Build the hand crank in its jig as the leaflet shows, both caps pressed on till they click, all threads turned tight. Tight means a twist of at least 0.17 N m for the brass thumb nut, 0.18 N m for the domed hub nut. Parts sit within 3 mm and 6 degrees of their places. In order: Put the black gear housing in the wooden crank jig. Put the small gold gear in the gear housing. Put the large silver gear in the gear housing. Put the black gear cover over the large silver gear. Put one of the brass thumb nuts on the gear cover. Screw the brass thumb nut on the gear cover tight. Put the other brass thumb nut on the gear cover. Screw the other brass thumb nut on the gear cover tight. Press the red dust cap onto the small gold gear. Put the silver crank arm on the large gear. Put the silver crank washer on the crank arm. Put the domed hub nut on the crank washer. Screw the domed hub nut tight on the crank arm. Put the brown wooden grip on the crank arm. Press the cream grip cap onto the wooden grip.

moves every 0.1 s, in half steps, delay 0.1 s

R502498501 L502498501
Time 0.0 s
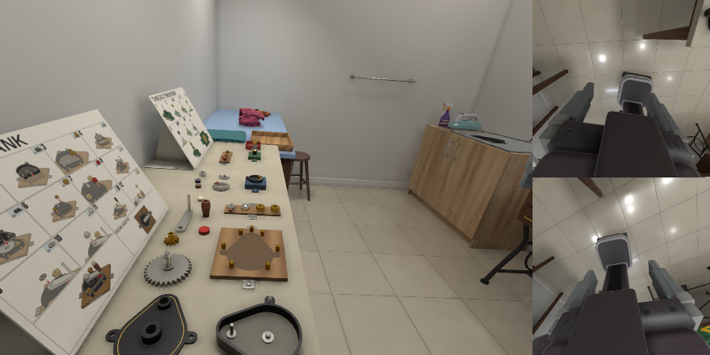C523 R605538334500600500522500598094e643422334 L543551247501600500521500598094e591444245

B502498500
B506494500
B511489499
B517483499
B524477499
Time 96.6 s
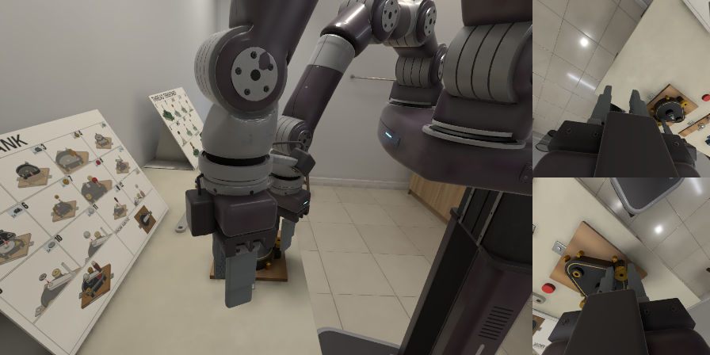C523 R512588369500600500581500442024e546475396 L495560311500600500456500590035e529444328

R502498501500386500500
R502500501500386500500
R502498501500386500500
R503498503500386500500
R503498503500388500500
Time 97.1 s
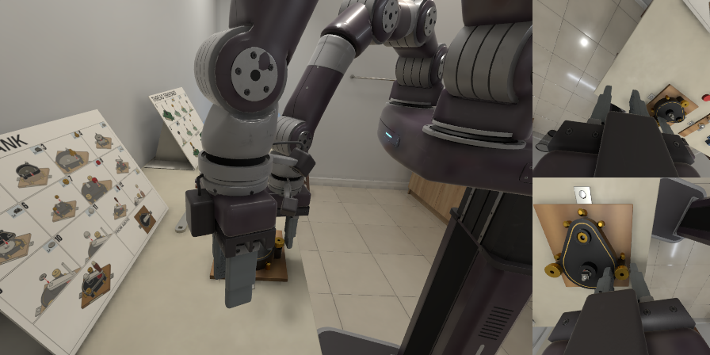C523 R512588368500600500592500540032e546475396 L495560311500600500456500590035e529444328

R501498502500388500500
R502498501500386500500
R502498501500386500500
R503498503500386500500
R503498503500386500500
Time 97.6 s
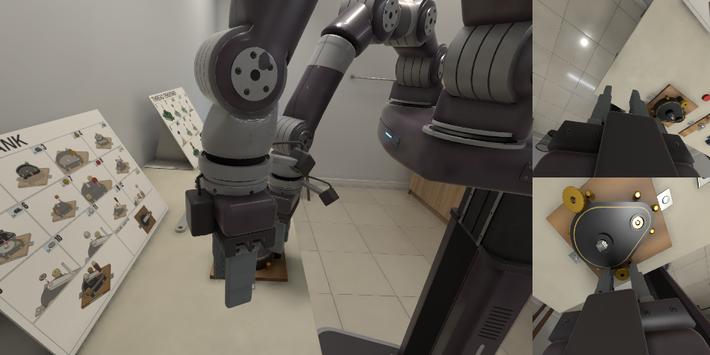C523 R512588369499600500513500599032e546475396 L495560311500600500456500590035e529444328

R503498503500386500500
R502498501502386501500
R502498501502386501500
R502498501500388500500
R501498502500386500500
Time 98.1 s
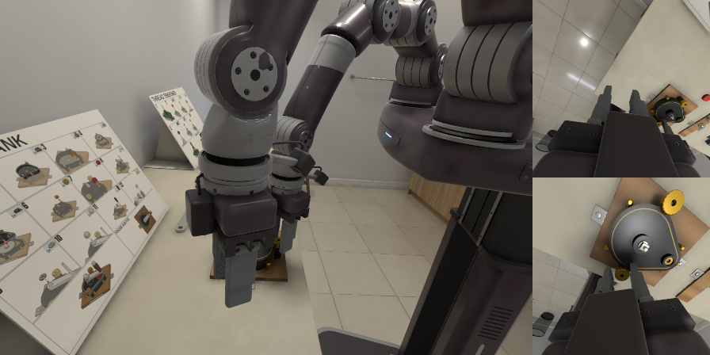C523 R513588369500600500421500561032e546475396 L495560311500600500456500590035e529444328

R501498502500386500500
R504498501500386500500
R504498501502386501500
R502498501502386501500
R502498501500386500500
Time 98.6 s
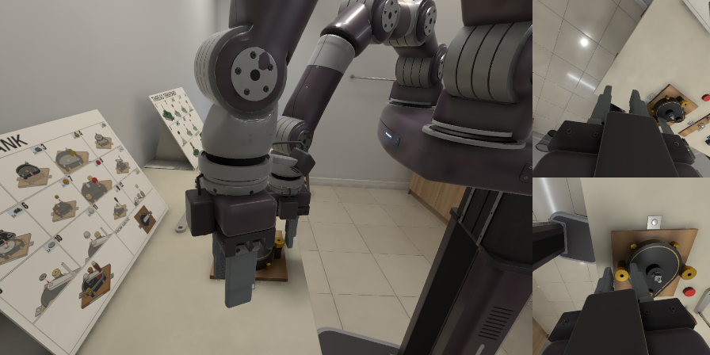C523 R513588369500600500408500462032e546475396 L495560311500600500456500590035e529444328

R501498502500386500500
R501498502499388502500
R502498501499388502500
R504498501500386500500
R503498503500388500500
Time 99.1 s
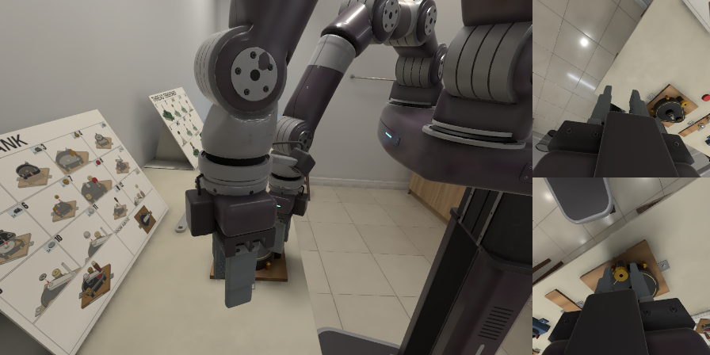C523 R513588369499600500486500401032e546475396 L495560311500600500456500590035e529444328

R501498502500394500500
R501498502500432500500
R502498501500474500500
hold
hold
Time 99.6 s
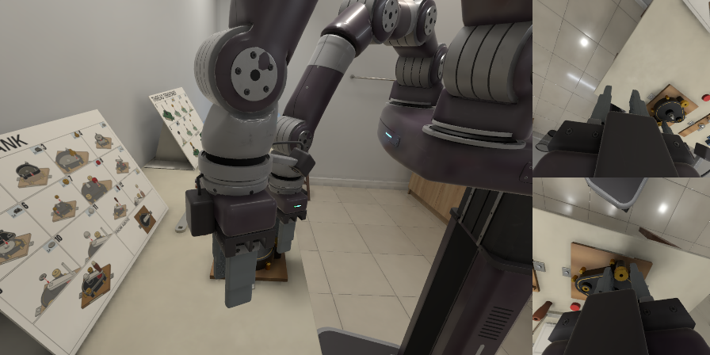C523 R513588369500600500546500411032e546475396 L495560311500600500456500590035e529444328

R502498501500546500468
R501498502500592500500
R504498501500614500500
R504498501499616502500
R504498501499616502500
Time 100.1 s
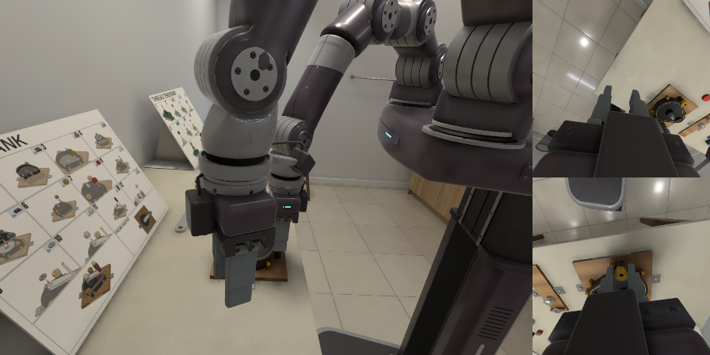C523 R512588369500600500484500401024e546475396 L495560311500600500456500590035e529444328

R504498501498614499500
R504498501498612499500
R504498501498612499500
R504498501500612500500
R504498501500614500500
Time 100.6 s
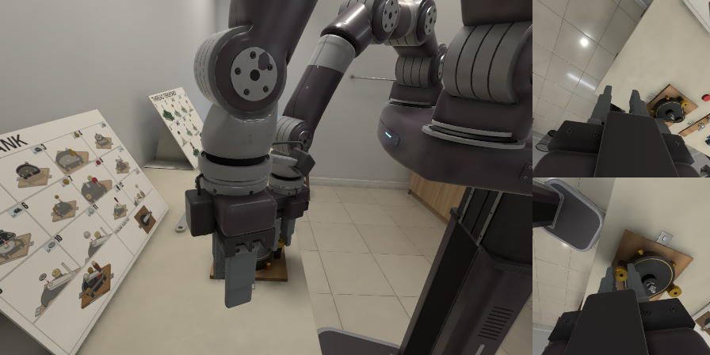C523 R512588369500600500407500464024e546475396 L495560311500600500456500590035e529444328

R504498501498614499500
R504498501498612499500
R504498501500614500500
R504498501500614500500
R504498501500614500500
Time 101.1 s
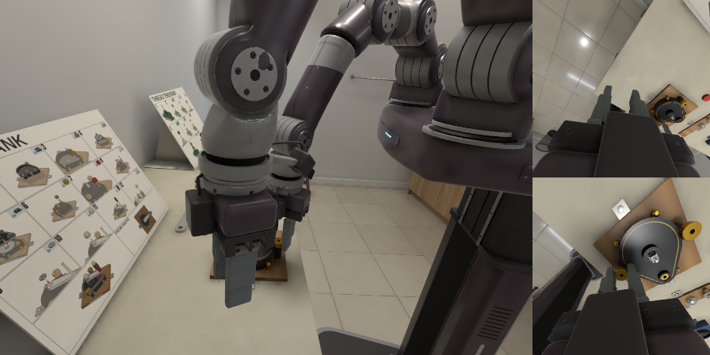C523 R513588369500600500422500562024e546475396 L495560311500600500456500590035e529444328

R504498501500614500500
R504498501498614501500
R502498501499614502500
R504498501500614500500
R504498501498614499500
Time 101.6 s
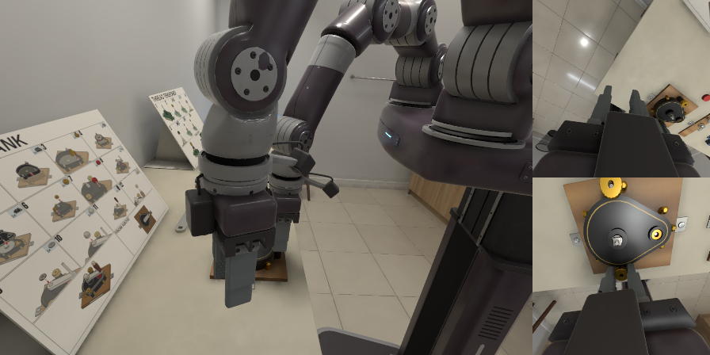C523 R513588369499600500514500599023e546475396 L495560311500600500456500590035e529444328

R504498501498614499500
R503498503498614499500
R503498503498614499500
R503498503500614500500
R503498503500614500500
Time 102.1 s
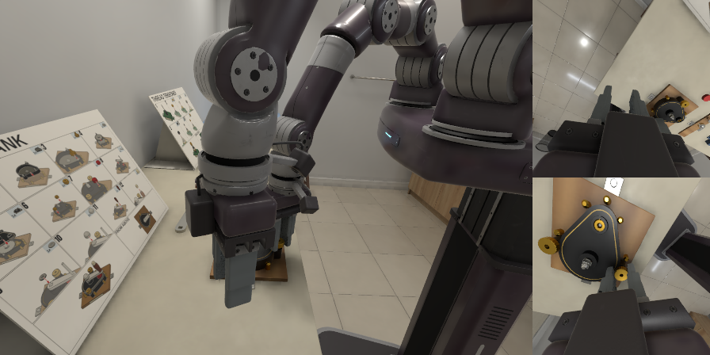C523 R513588369500600500593500537023e546475396 L495560311500600500456500590035e529444328

R503498503499612502500
R503498503500612500500
R503498503500606500500
R504498501500568500500
R504498501500524500500
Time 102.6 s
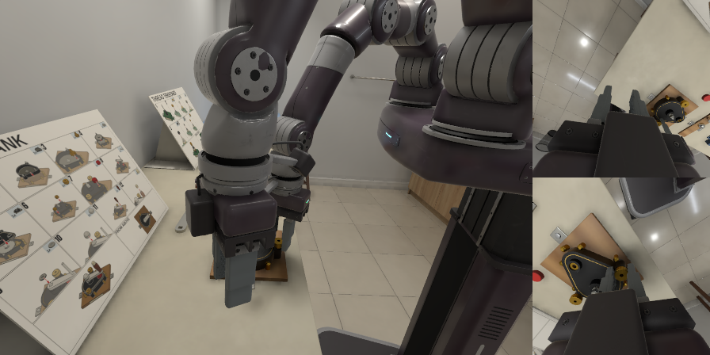C523 R513588369500600500583500444023e546475396 L495560311500600500456500590035e529444328

hold
hold
R503498503500454500510
R503498503500408500509
R502496501500388500500
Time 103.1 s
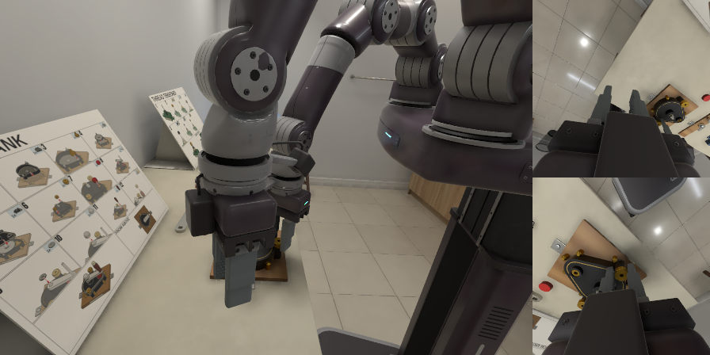C523 R513588369500600500591500459033e546475397 L495560311500600500456500590035e529444328

R502496501500386500500
R502498501500386500500
R501500502500386500500
R501498502500388500500
R502498501500386500500
